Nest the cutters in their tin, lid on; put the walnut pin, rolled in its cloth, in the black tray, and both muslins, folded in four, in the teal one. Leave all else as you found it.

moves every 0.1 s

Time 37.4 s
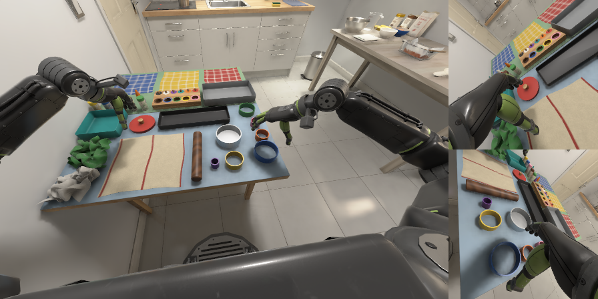C553 R544602346500600500418500557096t515479618i521615619m504615620r487616616l472613596e620567285 L410592361500600500515500401096t515512623i521394624m504394625r487393622l472396602e379559270

R500505498
R501508498
R500511498
R500513498
R500516498
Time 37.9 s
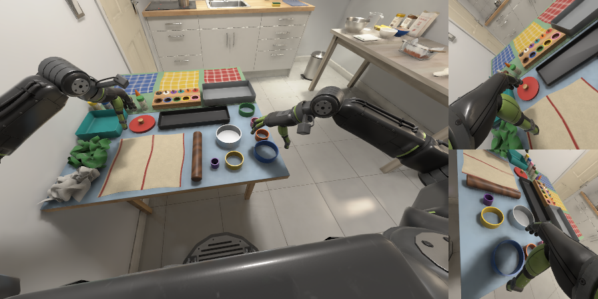C553 R544608346500600500418500557096t515479618i521615619m504615620r487616616l472613596e620569284 L410592361500600500514500401096t515512623i521394624m504394625r487393622l472396602e379559270

R500519498501501500500
R500519498
R500519498
R500517498
R500515499
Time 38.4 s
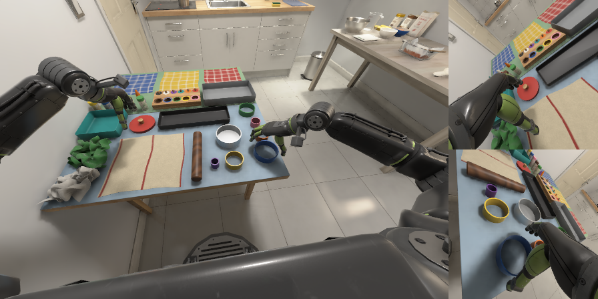C553 R544618345500600500418500558096t515479618i521615619m504615620r487616616l472613596e620572282 L410592361500600500514500401096t515512623i521394624m504394625r487393622l472396602e379559270

R500512499
R500509499
R500505499
R500503499
hold
